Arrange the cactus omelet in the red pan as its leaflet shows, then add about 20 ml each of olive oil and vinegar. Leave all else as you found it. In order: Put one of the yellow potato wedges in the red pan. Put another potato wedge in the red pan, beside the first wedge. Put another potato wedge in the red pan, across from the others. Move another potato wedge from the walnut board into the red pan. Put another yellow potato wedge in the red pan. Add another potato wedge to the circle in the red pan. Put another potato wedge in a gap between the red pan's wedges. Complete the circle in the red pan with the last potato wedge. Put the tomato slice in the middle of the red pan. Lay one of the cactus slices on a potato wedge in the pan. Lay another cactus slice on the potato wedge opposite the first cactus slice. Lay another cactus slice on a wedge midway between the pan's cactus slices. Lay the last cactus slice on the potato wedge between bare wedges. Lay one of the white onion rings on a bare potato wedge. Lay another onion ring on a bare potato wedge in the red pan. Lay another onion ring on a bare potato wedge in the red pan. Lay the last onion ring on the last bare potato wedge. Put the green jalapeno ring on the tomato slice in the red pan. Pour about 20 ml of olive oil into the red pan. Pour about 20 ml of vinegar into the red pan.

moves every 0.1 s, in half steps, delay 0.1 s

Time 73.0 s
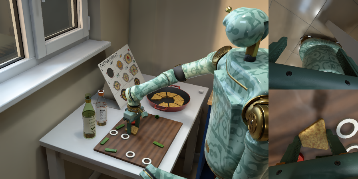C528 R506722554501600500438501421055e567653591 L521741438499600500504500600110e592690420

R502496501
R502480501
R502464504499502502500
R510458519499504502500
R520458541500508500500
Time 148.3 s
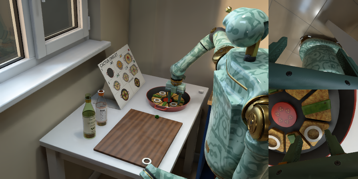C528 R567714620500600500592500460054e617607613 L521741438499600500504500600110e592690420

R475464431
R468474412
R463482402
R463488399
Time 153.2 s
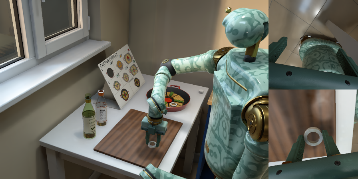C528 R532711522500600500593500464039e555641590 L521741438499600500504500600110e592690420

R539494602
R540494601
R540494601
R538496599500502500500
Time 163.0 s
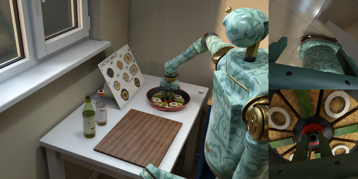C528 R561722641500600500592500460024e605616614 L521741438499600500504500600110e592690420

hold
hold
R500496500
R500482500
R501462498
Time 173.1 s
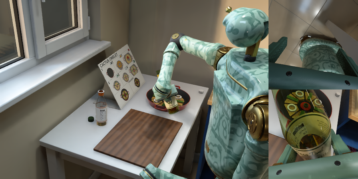C528 R558688588535562570586450501063e565615603 L521741438499600500504500600110e592690420

R556516527478514473500
R551518526478514473500e566524528
R544518522477512475500e557522520
R540522521477510475500e539510513
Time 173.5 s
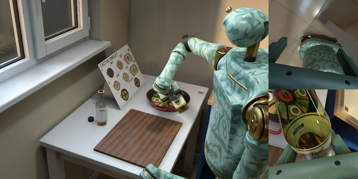C528 R568692593553564556576435502063e579619610 L521741438499600500504500600110e592690420

R534524519477508475500e528508508
R527526515474506475500
R521528510474506475500
R515528505474504475500
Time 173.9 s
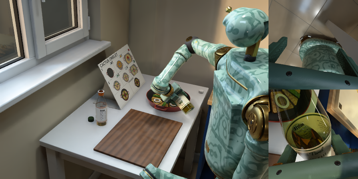C528 R574698596568561540562422512063e582621610 L521741438499600500504500600110e592690420

R507526498474500475500
R504522495477500478500
R503518497480500483500
R501512498485500487500
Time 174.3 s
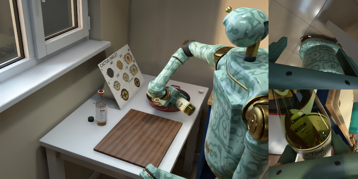C528 R575704596578554530548416526063e578625609 L521741438499600500504500600110e592690420

R501508498489500491500
R501504498494500495500
R501502498495500496500
hold
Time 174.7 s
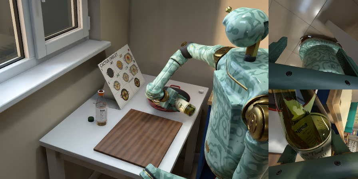C528 R575705596581552526544416531063e577627608 L521741438499600500504500600110e592690420

hold
hold
hold
hold
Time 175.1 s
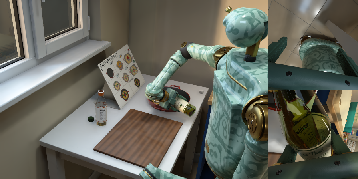C528 R575705596581552526544416531063e577627608 L521741438499600500504500600110e592690420

hold
hold
hold
hold
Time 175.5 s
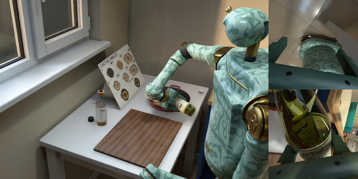C528 R575705596581552526544416531063e577627608 L521741438499600500504500600110e592690420

hold
hold
hold
R500498500498498499500
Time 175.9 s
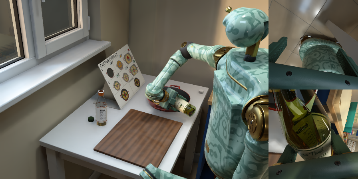C528 R575705596581552526544416531063e577627608 L521741438499600500504500600110e592690420

R500498500494498495500
R503498500492500491500
R501498498494500492500
R501498498494500495500
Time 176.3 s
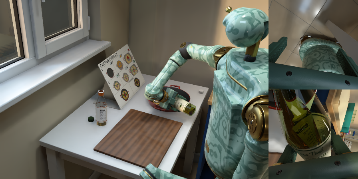C528 R575705596584549524539415535063e575628607 L521741438499600500504500600110e592690420

hold
R500498500498500499500
hold
hold
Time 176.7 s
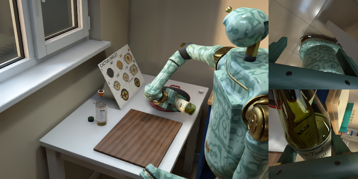C528 R575705596585548524538415537063e575628607 L521741438499600500504500600110e592690420

hold
hold
hold
hold
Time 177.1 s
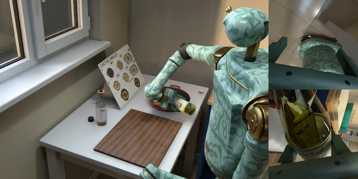C528 R575705596584548524538415537063e575628607 L521741438499600500504500600110e592690420

hold
hold
hold
hold
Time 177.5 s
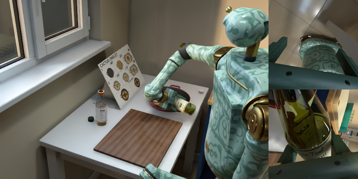C528 R575705596584548524538415537063e575628607 L521741438499600500504500600110e592690420

hold
hold
hold
hold
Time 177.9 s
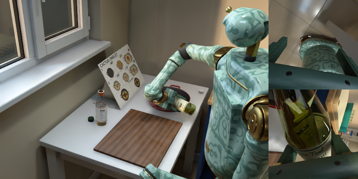C528 R575705596584548524538415537063e575628607 L521741438499600500504500600110e592690420

hold
hold
hold
hold
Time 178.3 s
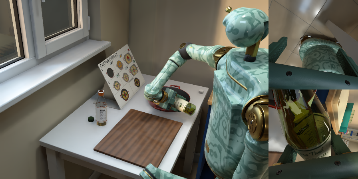C528 R575705596584548524538415537063e575628607 L521741438499600500504500600110e592690420

hold
hold
hold
hold
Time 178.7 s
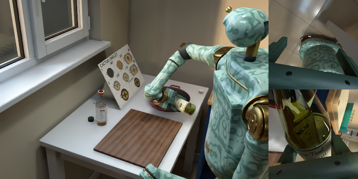C528 R575705596584548524538415537063e575628607 L521741438499600500504500600110e592690420

hold
hold
hold
hold
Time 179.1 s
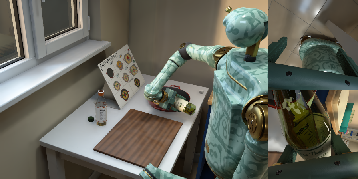C528 R575705596584548524538415537063e575628607 L521741438499600500504500600110e592690420

hold
hold
hold
hold
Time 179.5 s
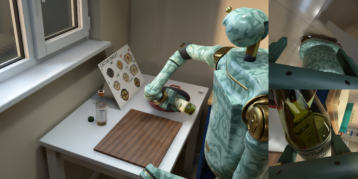C528 R575705596584548524538415537063e575628607 L521741438499600500504500600110e592690420

hold
hold
hold
hold
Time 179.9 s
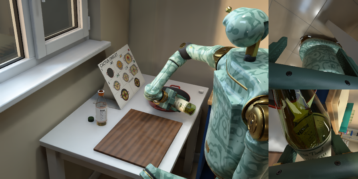C528 R575705596584548524538415537063e575628607 L521741438499600500504500600110e592690420

R501494498506500505500
R500486500514502512500
R499480502517502517500
R499478502520500520500
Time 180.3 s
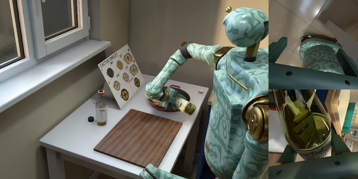C528 R575703596581553527545416530063e578625608 L521741438499600500504500600110e592690420

R497474500523498522500
R494470500524498524500
R488468495524498524500
R482470490526496522500
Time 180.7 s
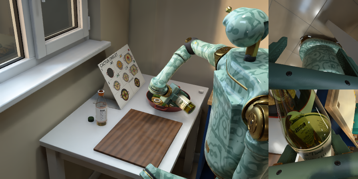C528 R574697596569561539560422515063e582621611 L521741438499600500504500600110e592690420

R473472485527494524500
R467472480524492524500
R463474479523490525500
R459478477523488525500
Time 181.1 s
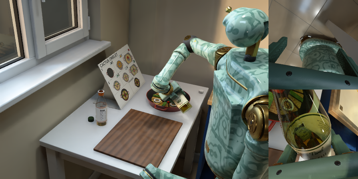C528 R567691592554564555574433505063e578618609 L521741438499600500504500600110e592690420

R453480475522488524500
R448480471520488525500
R445482471519486527500
R440484472519484527500
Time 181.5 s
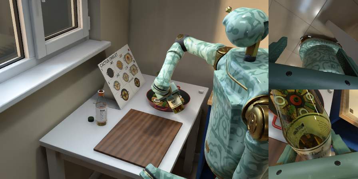C528 R555687586535563570586449503063e565616604 L521741438499600500504500600110e592690420

R434488469517484526500
R430490468516482527500
R425492467516482527500
R422494464513480527500
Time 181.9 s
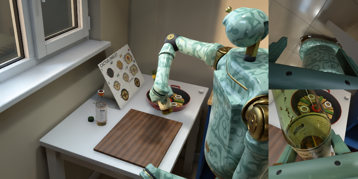C528 R540685580512557581594467509063e551613593 L521741438499600500504500600110e592690420

R415496464513478527500
R412498464512478526500e457510449
R407502464509476526500e467524456
R401504465509476526500e472522460
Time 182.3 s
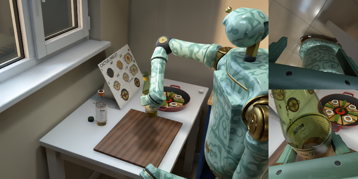C528 R520685572487550586596485523063e541615581 L521741438499600500504500600110e592690420

R397506463506474524500e476526461
R395510462503472521500e488542474
R394514464501472514500
R396514468501472508500
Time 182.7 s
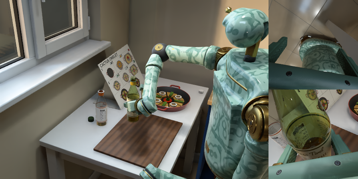C528 R497688563464543583591498540063e537623574 L521741438499600500504500600110e592690420

R393518468500472503500
R391520470500470500500
R394522472500470500500
R394524472500470500500
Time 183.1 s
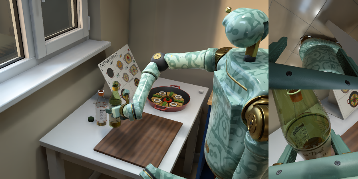C528 R473693556448542574582500558063e535631568 L521741438499600500504500600110e592690420

R398528475500470500500
R401532477498472499500
R419532483498478499500
R440532487500482500500
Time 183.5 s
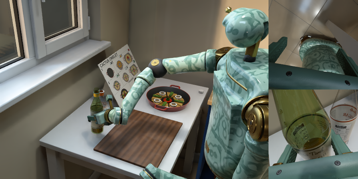C528 R452700551435542564570500571063e532635556 L521741438499600500504500600110e592690420

R466528494
R484522500
R493514502
R497508503
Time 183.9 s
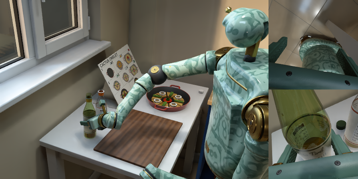C528 R447705550433542561567500574063e532639550 L521741438499600500504500600110e592690420

R500504503
hold
hold
R502504501500500500517
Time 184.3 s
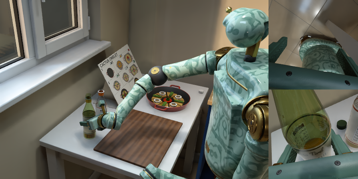C528 R446705550433542561567500574063e532639550 L521741438499600500504500600110e592690420

hold
hold
hold
R503498500500500500530
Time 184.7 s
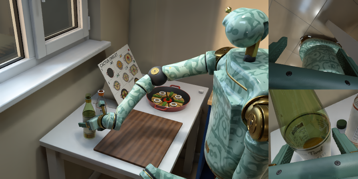C528 R447706550433542561567500574080e532640550 L521741438499600500504500600110e592690420

R512492489
R524482478e497482513
R539474467e496476517
R549468458
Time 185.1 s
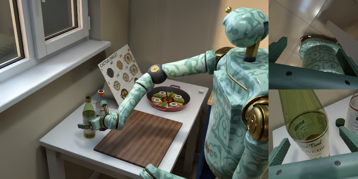C528 R453702544432542560567500575110e532636553 L521741438499600500504500600110e592690420

R559464448
R563462452502500501486
R567470490502498501500
R568482538500496500500e518484568
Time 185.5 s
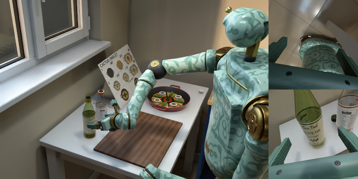C528 R465695538431542559565500576096e533633559 L521742438500600501504499600110e592690420

R561494574500496500500e527478585
R551502591500496500500e536480587
R535508588500496500500e538484575
R521512576500496500500e532486557
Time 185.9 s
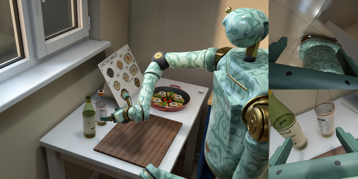C528 R476696555429542556562500578096e540629577 L521741438499600500504500600110e592690420

R506514558501496498500
R494512540
R494506522e509506511
hold
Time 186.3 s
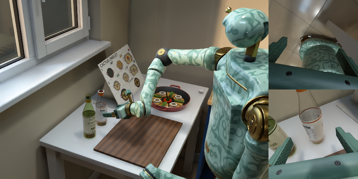C528 R476698564428542555561500579096e543628582 L521741438499600500504500600110e592690420

hold
hold
R482508511
R465520525
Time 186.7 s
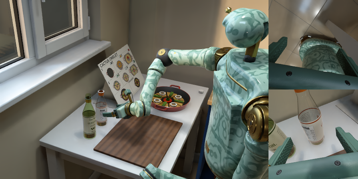C528 R474699565428542555561500579096e543629582 L521741438499600500504500600110e592690420

R449530538e501522490
R442532542499500502496
R449530538
R460524531500498500486
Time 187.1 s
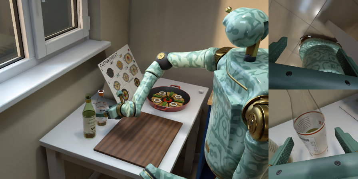C528 R463706574428542556562500579092e542633579 L521741438499600500504500600110e592690420

R470516522
R483510514
R492504506
hold
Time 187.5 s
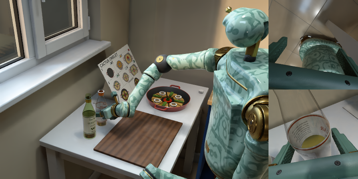C528 R458708577428542555561500579078e541635576 L521741438499600500504500600110e592690420

hold
R501500498500500500460
R500500500500500500460
R500500500500500500460
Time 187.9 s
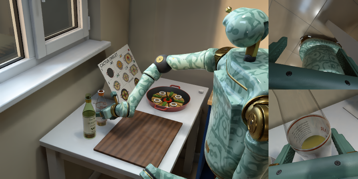C528 R458708577428542555561500579061e541635576 L521741438499600500504500600110e592690420

R500498500500500500490
R500498500500500500490
R500498500500500500490
hold
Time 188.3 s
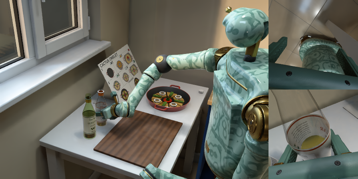C528 R458708577428542555561500579061e541635576 L521741438499600500504500600110e592690420

hold
hold
hold
R506486500
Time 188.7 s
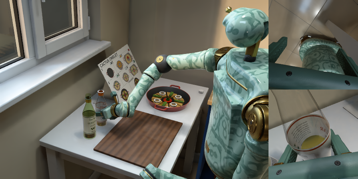C528 R458708577428542555561500579061e541635576 L521741438499600500504500600110e592690420

R511472502500502500500
R526458507502508501500
R545450510502514501500
R568448516499522502500
